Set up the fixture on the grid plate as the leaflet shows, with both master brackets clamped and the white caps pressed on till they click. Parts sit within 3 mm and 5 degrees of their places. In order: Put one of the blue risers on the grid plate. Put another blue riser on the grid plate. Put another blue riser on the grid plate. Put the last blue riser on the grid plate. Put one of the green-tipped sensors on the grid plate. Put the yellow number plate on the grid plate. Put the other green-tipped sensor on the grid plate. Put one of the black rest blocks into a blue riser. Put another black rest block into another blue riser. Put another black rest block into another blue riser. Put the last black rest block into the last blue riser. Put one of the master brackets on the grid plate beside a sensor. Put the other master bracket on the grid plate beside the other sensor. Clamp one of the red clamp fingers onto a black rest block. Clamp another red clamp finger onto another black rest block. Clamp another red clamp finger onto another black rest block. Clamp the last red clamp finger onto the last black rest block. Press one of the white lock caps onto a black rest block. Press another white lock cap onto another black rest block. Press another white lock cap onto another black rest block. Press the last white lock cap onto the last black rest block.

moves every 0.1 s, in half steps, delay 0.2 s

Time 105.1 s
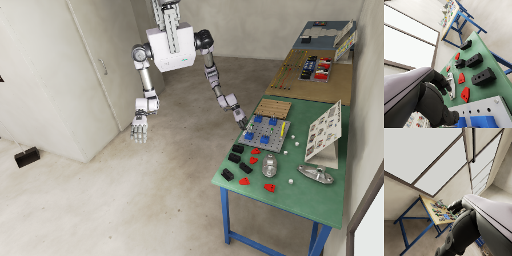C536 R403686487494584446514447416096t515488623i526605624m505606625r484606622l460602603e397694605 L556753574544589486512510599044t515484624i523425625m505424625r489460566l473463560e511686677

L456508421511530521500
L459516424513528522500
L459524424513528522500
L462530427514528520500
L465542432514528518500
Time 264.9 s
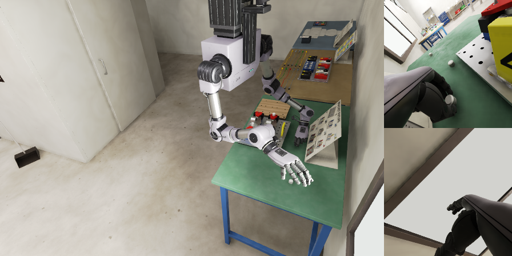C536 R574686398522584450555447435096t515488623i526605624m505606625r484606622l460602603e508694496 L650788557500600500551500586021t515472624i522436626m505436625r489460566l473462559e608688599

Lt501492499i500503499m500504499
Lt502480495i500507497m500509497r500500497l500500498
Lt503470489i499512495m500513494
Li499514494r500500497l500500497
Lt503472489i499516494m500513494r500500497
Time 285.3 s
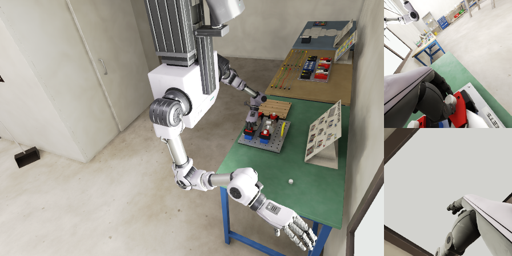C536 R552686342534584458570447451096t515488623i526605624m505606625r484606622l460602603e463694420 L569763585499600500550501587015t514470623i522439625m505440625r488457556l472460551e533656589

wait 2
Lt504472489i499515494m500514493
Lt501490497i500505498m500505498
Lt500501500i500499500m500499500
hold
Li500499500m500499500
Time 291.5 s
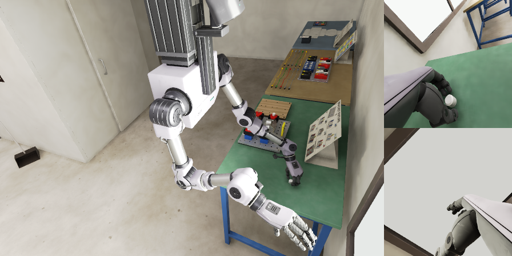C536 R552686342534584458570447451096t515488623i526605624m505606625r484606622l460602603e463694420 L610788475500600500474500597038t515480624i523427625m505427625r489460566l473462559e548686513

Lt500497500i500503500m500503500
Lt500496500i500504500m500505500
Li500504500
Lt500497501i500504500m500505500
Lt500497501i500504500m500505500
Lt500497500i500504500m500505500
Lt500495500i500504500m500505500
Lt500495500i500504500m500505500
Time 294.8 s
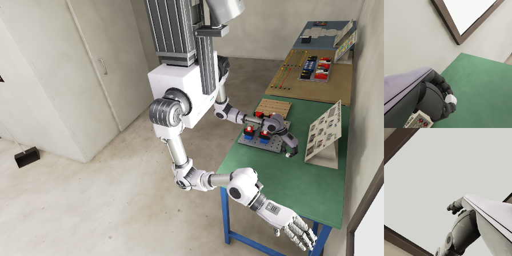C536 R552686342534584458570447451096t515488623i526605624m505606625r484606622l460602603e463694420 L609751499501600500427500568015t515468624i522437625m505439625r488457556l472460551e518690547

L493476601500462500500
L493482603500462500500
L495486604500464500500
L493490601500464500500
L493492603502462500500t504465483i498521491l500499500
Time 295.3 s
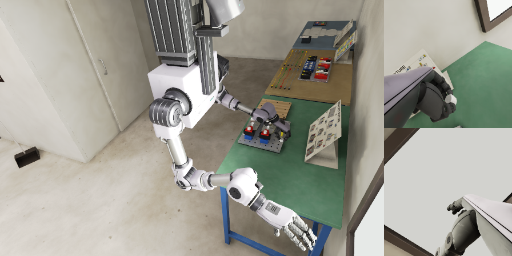C536 R552686342534584458570447451096t515488623i526605624m505606625r484606622l460602603e463694420 L607743526500600500408500539015t515468624i522437625m505439625r488457556l472460551e515676573

L493496601500462500500
L493498601500462500500
L493500601500462500500
L493500603500462500500
L493502603500464500500
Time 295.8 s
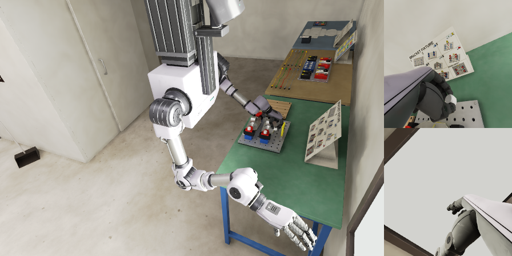C536 R552686342534584458570447451096t515488623i526605624m505606625r484606622l460602603e463694420 L605741553500600500400500506015t515468624i522437625m505439625r488457556l472459551e518655592

L493502603500462500500
L493504605500462500500
L493504601500462500500
L493506601500462500500
L495506604500462498500
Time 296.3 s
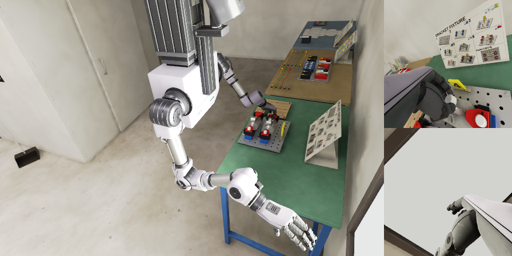C536 R552686342534584458570447451096t515488623i526605624m505606625r484606622l460602603e463694420 L603742581500600500404500472015t515468624i522437625m505439625r488457556l472459551e526638600

L493508605502462500500
L493512603502462500500
L493516603500462500500
L493520601500462500500
L494524598502464500500
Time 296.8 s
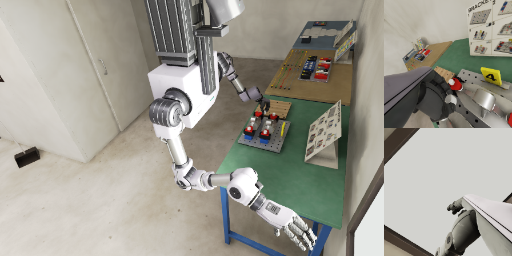C536 R552686342534584458570447451096t515488623i526605624m505606625r484606622l460602603e463694420 L602744608500600500419500442015t515468624i522438625m505439625r488457556l472459551e527635600

L492534589502466500500
L493538568502472500500
L496542549502476500500
L499542529502480500500
L500532510502488500500
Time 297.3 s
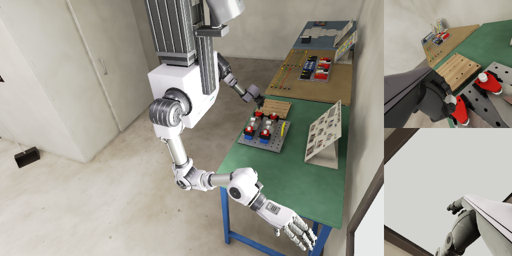C536 R552686342534584458570447451096t515488623i526605624m505606625r484606622l460602603e463694420 L600751633500600499441499419015t515468624i522438625m505439625r488457556l472459551e525650594

L500516502502494500500
hold
L500500500
hold
hold
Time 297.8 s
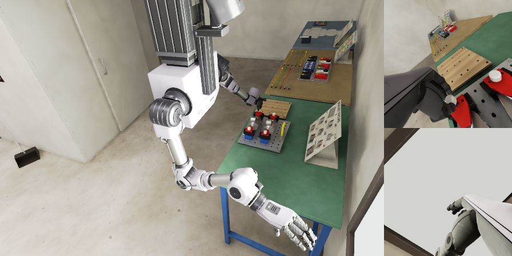C536 R552686342534584458570447451096t515488623i526605624m505606625r484606622l460602603e463694420 L600757637500600500450500414015t515468624i522438625m505439625r488457556l472459551e528660587

L500510498
L499518496
L499522496
L500520500
L500512500
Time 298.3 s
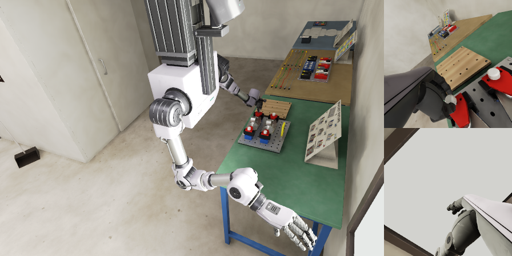C536 R552686342534584458570447451096t515488623i526605624m505606625r484606622l460602603e463694420 L600760636500600500450500414015t515468624i522438625m505439625r488457556l472459551e528662585

hold
hold
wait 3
L500502498
hold
hold
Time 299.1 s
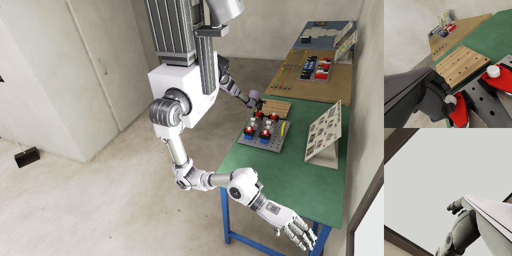C536 R552686342534584458570447451096t515488623i526605624m505606625r484606622l460602603e463694420 L600762636500600500450500414015t515468624i522437625m505439625r488457556l472459551e529665583

L499500498
Lt505465484m500521488
hold
hold
L500508498
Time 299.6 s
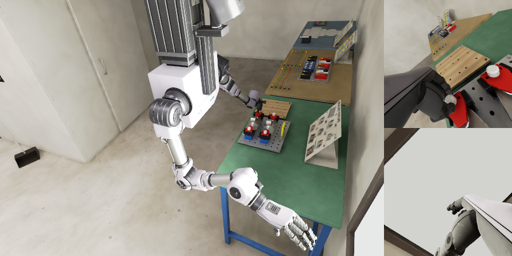C536 R552686342534584458570447451096t515488623i526605624m505606625r484606622l460602603e463694420 L600762636500600500450500414015t515468624i522437625m505439625r488457556l472459551e529665583

L500514498
L499518498
L497522497500500500500
L497522495t506463483m500519490
L496518493t505460481i499517494m500517492
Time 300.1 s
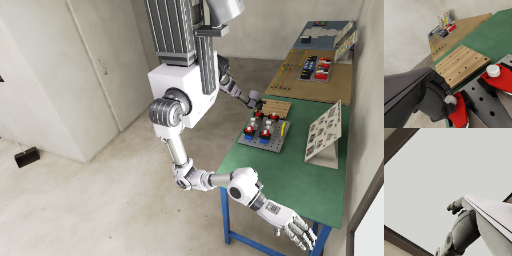C536 R552686342534584458570447451096t515488623i526605624m505606625r484606622l460602603e463694420 L600763637500600500449500414015t515469624i522439624m505440624r488457556l472459551e531666581

L496512493
L496504493
L496500493
L497496495
Lt506463482i498520492m500520490
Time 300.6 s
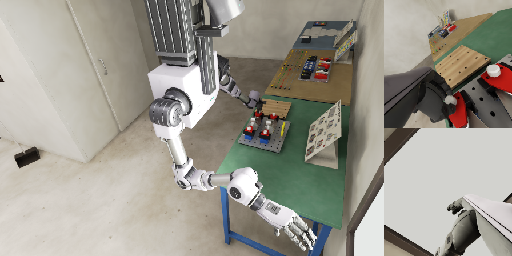C536 R552686342534584458570447451096t515488623i526605624m505606625r484606622l460602603e463694420 L600763637500600501449500414015t514469624i522439625m505440625r488457556l472459551e531666581

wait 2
Lt502480493i499510496m500510495
Lt499500500i500501500m500501500
Lt500501500i500499500m500499500
hold
Lt500500499i500500499m500499500
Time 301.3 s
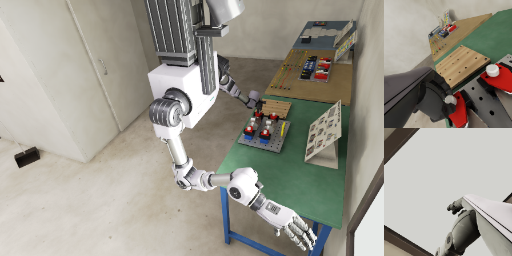C536 R552686342534584458570447451096t515488623i526605624m505606625r484606622l460602603e463694420 L600763636500600501450501414017t514470624i522437625m505439626r488457556l472459551e530666582

Lt500501500i500500499
Lt500505500i500496500m500495500
Lt501507500i501492500m500491499r500502505l500502504
Lt501508500i501489500m500488499r500501505l500501504
Lt501505500i501494500m500493499r500501505l500501504
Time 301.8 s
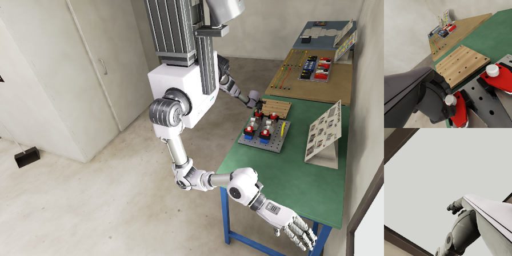C536 R552686342534584458570447451096t515488623i526605624m505606625r484606622l460602603e463694420 L600762636500600500450500414025t514474624i522433625m505434626r488458556l472459551e530665582

Li500499500m500498500r500501506l500501504
Ll500501504
Ll500501503
Ll500501502
Lt500499500r500500501
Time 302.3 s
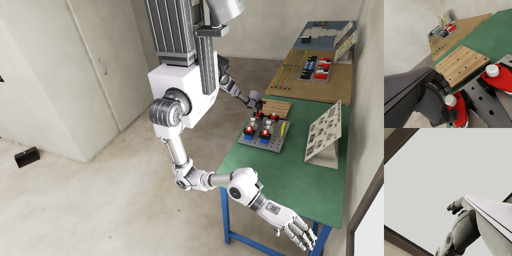C536 R552686342534584458570447451096t515488623i526605624m505606625r484606622l460602603e463694420 L600762636500600500450500414039t515480624i523427625m505426625r489460565l473462559e530665582

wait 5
L501498502
hold
hold
hold
L500484500
L500464500
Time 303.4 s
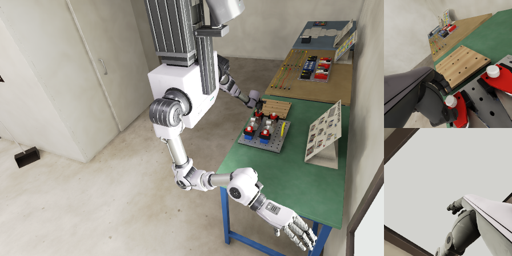C536 R552686342534584458570447451096t515488623i526605624m505606625r484606622l460602603e463694420 L600762636500600500449500414038t515479624i523427625m505426625r489460566l473463560e530665582

L506446501500496500500
L516436500500490500500
L531428499500482500500
L544420498500476500500
L548420497498474501500
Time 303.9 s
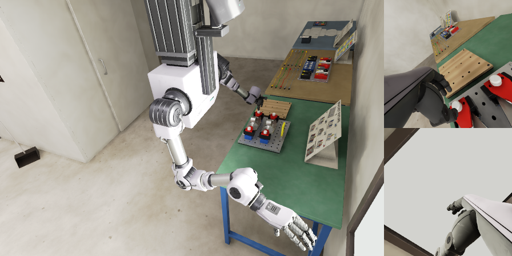C536 R552686342534584458570447451096t515488623i526605624m505606625r484606622l460602603e463694420 L601752636500600501452501412038t515479624i523427625m505426625r489460566l473463560e528654591

L546424499498474501500
L541432500500476502500
L535444500500480502500
L527456500500484500500
L520466501500488500500
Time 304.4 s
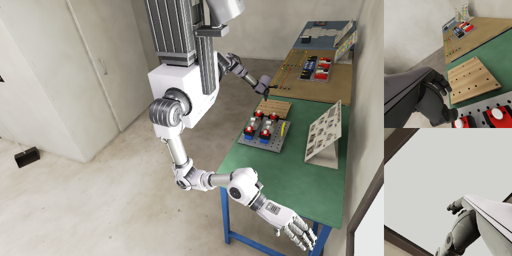C536 R552686342534584458570447451096t515488623i526605624m505606625r484606622l460602603e463694420 L613732636500600500473500404038t515479624i523427625m505426625r489460566l473463560e540635597

L511482499
L504492499
hold
hold
hold
